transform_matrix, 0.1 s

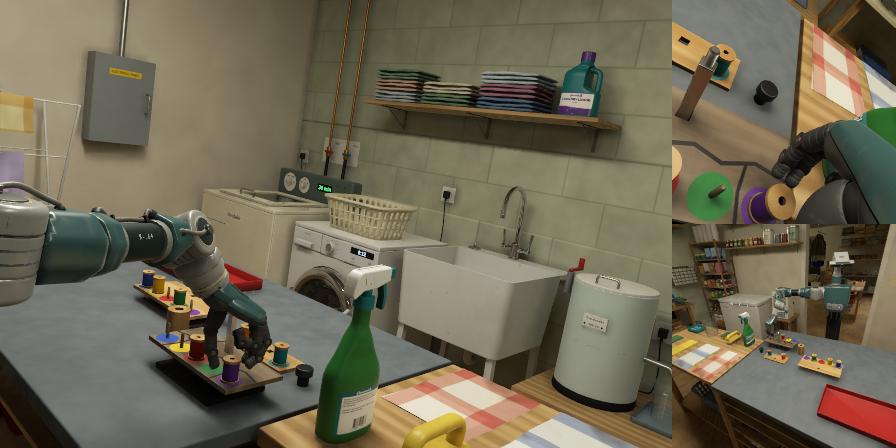R 497 -385 85, -1 0 -100, 96 -27 -1, 40, tips 15 19 124, 24 74 125, 7 75 126, -10 40 66, -22 40 59. Base. Camera -45 -1072 454, 72 68 -15, 69 -71 15
matrix: 0.266 0.964 -0.008 0.497 0.964 -0.266 -0.004 -0.385 -0.006 -0.006 -1.000 0.085; gripper: 0.040; thumb: 0.015 0.019 0.124; index: 0.024 0.074 0.125; middle: 0.007 0.075 0.126; ring: -0.010 0.040 0.066; little: -0.022 0.040 0.059
base: 0.000 0.000 0.000

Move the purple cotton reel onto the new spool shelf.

matrix: 0.266 0.964 -0.006 0.497 0.964 -0.266 -0.004 -0.385 -0.006 -0.005 -1.000 0.085; gripper: 0.038; thumb: 0.015 0.022 0.124; index: 0.024 0.072 0.125; middle: 0.006 0.071 0.126; ring: -0.010 0.041 0.065; little: -0.021 0.040 0.059
